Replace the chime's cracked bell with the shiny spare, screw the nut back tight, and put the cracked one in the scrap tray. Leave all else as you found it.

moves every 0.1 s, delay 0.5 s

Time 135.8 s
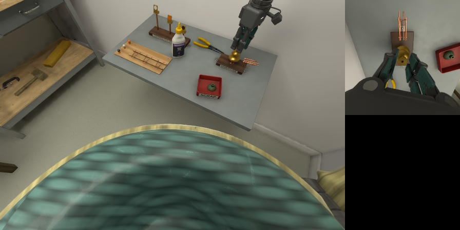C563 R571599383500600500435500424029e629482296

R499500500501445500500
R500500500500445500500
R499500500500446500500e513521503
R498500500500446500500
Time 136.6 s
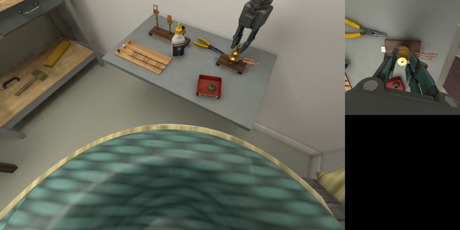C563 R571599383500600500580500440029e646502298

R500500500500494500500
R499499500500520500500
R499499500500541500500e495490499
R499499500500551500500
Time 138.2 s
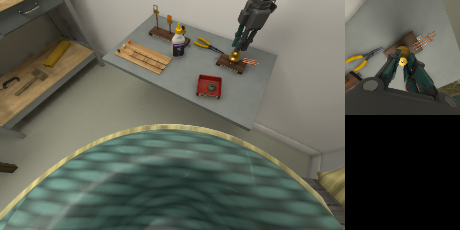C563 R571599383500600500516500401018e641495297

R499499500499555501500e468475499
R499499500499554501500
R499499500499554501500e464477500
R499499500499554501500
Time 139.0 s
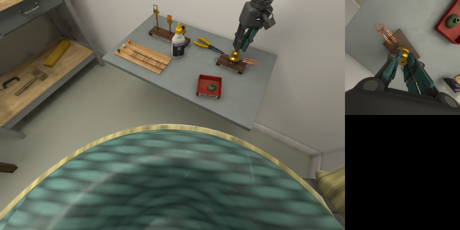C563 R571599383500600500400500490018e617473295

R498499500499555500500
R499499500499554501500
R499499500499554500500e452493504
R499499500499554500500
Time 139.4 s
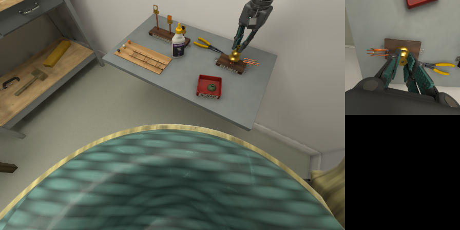C563 R572599383500600500432500573018e599464295

R498499500499553500500
R498499500499536500500
hold
hold
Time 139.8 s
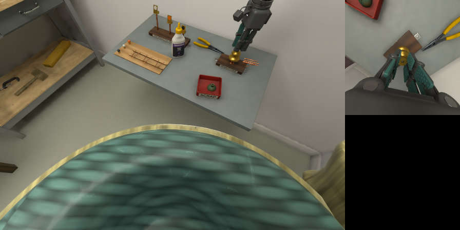C563 R572600383500600500507500600018e579459296

R499499500499497500510
R499499500499492500500
R499500499500474500500e528500498
R500500499500456500500
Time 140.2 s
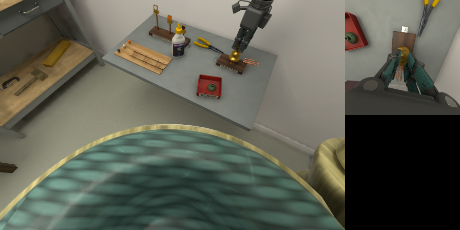C563 R572599383500600501563500578018e560457298

R501500500500447500500
R500500500500445500500e552508496
R499500500500445500500
R500500500500446500500e551512497
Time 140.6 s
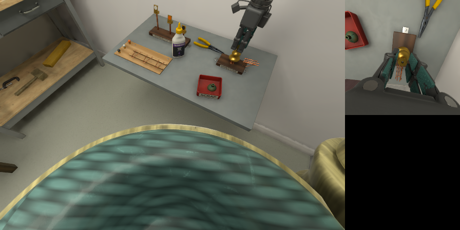C563 R572599383500600500557500582028e560457298

R500500500500446500500
R500500500501446500500e549517498
R500500500501446500500
R500500500500446500500e545522499
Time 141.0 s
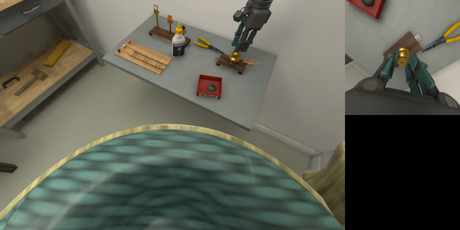C563 R572599383500600500492500600028e580459296

R499500500500446500500
R500500500500446500500e541526500
R500500500501446499500
R500500500501446500500e536527501
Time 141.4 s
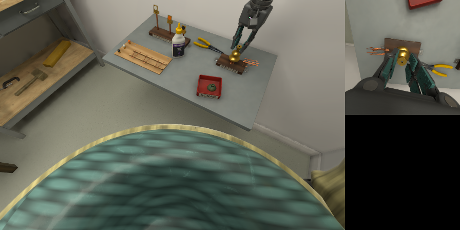C563 R571600383500600500416500554028e601465295

R499500500500446500500
R500501500500446500500e530528503
R499500500500446500500
R499500499501446500500e525526502
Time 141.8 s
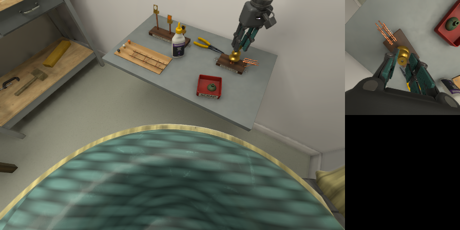C563 R571599383500600500401500486028e619475295

R499500500501446500500
R500500500500446500500e520524503
R500500500500446500500
R500500500501446500500e516522502
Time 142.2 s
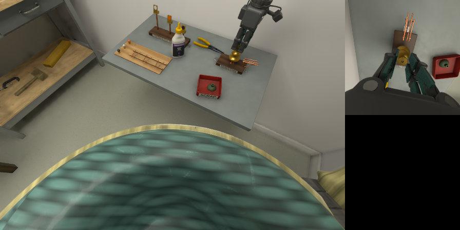C563 R571599383500600500451500413028e633486296

R499500500501445500500
R499501500500445500500e512521503
R499500500500447500500
R500500500501448500500e510518502
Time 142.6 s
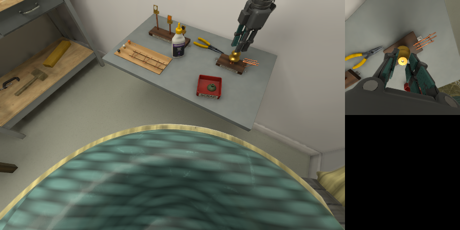C563 R571599383500600500530500405028e643497297

R500500500501448500500
R500500500500449500472e508516503
R499500500500467499500
R499500500500491500500
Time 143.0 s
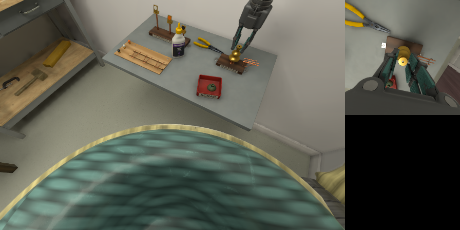C563 R571599383500600500590500456028e649506298

R499500500500518500500
R499499500500540500500e495490498
R499499500500550500500
R499499500500552500500
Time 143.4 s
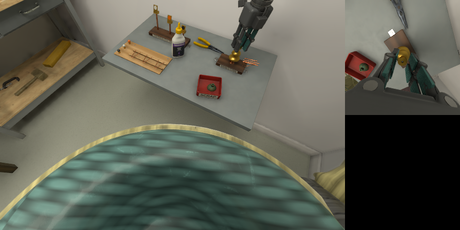C563 R571599383500600500596500529025e653513299

R499499500500553500500e490483498
R499499500500554500500
R499499500499554500500
R499499500499554501500e487480498
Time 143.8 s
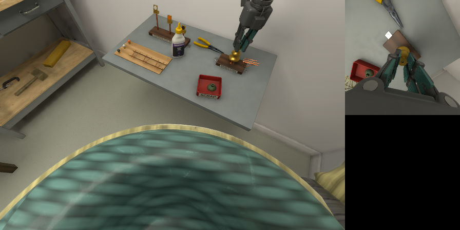C563 R571599383500600500600500494018e652511299

R499499500500554501500
R499499500500555501500e484479498
R499499500499555500500
R499499500499554501500e480478498
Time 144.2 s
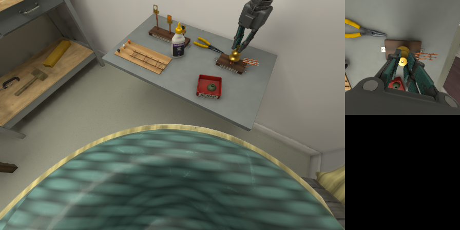C563 R571599383500600500566500425018e647504298

R499499500499555501500e479478497
R499499500499555501500
R499499500499554501500e473475498
R499499500499554501500
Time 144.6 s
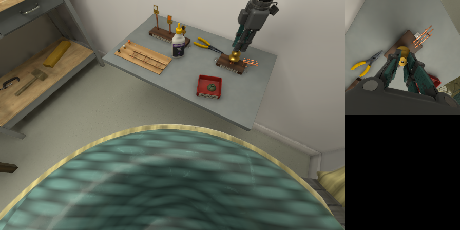C563 R571600383500600501500501400018e641495297

R499499500499555501500e468476499
R499499500499554500500
R499499500499554501500e463477500
R499499500499554501500
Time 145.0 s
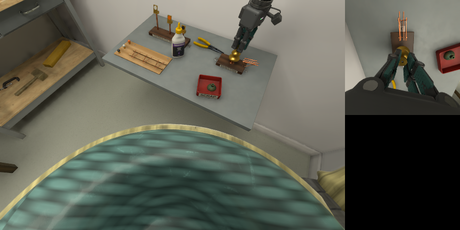C563 R571600383500600500420501439017e630484296

R499499500499554501500e458480501
R499499500499555500500e457483501
R499499500499554500500
R499499500499554500500
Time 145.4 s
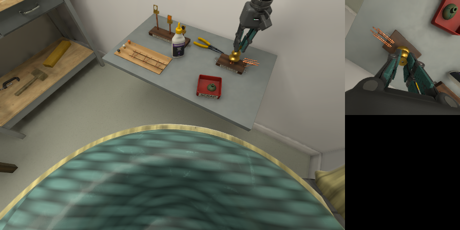C563 R571600383500600500401500516017e616473295

R498499500499554500500e452488503
R498499500499554500500
R499499500499555500500
R499499500499555500500e451496505
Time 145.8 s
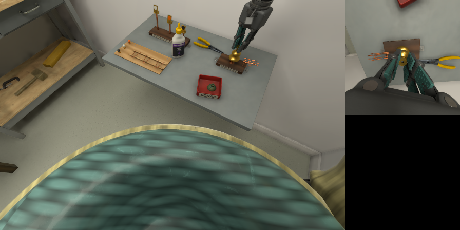C563 R572600383500600500445500583017e597464295

R499499500499541500500
R500500500500493500500
hold
hold
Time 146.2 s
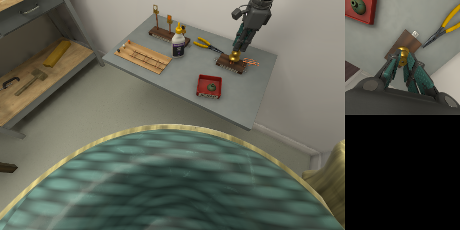C563 R572600383500600500522500597017e577458296

hold
hold
R500499500500503500500
R500499500500509500500
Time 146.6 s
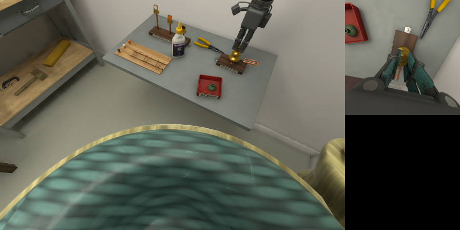C563 R572600383500600500548500588018e566458298

R500499500500513500500
R500499500500514500500
hold
R500499500500505500500
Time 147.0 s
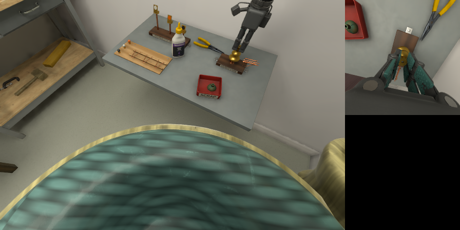C563 R572600383500600500547500588017e567458297

hold
hold
R500499500500502500514
hold
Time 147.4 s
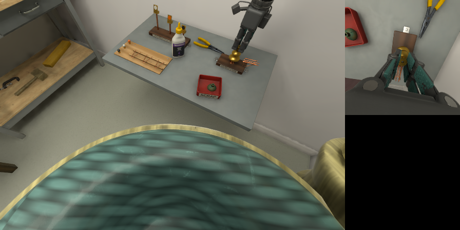C563 R572600383500600500559500581017e564458298

hold
hold
R499496499
R499487499
R500476500500500500540
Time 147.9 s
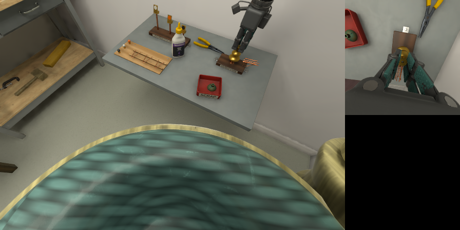C563 R572600383500600500560500580018e563458298

R500466500500500500540e499490481
R500462500500500500540e499489478
R500461499500500500540e498490478
R500466499e498492482
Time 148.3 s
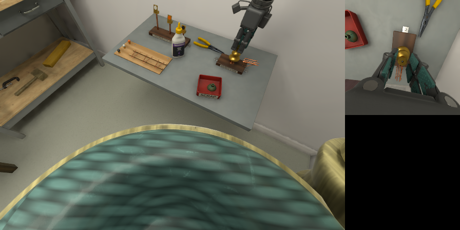C563 R572599383500600500561500579032e563457297

R499475500e498494488
R500486500e499497494
Re500500498
hold
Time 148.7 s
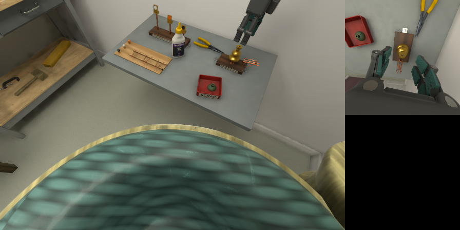C563 R572588383500600500561500579063e562453289

hold
hold
hold
hold
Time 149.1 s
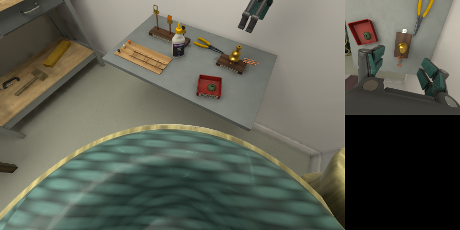C563 R572575383500600501561500579090e561450283

hold
hold
hold
hold
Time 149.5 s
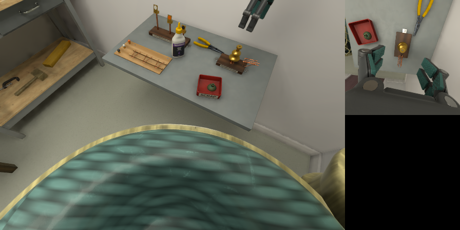C563 R572575383500600500561500579090e561450283

hold
hold
hold
hold
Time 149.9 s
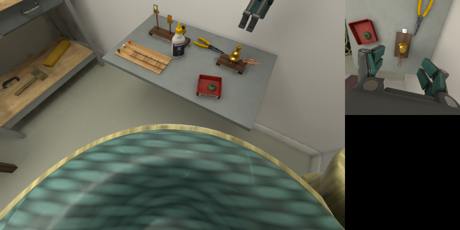C563 R572575383500600500561500579090e561450283

done
